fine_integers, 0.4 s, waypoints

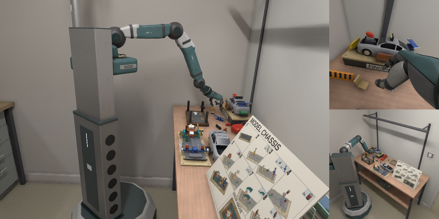R 639 -350 82, 45 18 -88, 40 -91 2, 21, tips 15 22 124, 16 73 125, 6 44 74. Base. Camera -727 -1041 539, 72 62 -32, 66 -75 3
63868,-34970,8214,-28953,-6180,-7473,2125,1515,2181,12403,1557,7259,12504,610,4354,7432,0,0,0

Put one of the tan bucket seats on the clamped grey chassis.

65564,-34289,6460,-28792,-6124,-7626,2203,1522,2116,12409,1547,7307,12508,606,4382,7448,-7,0,1
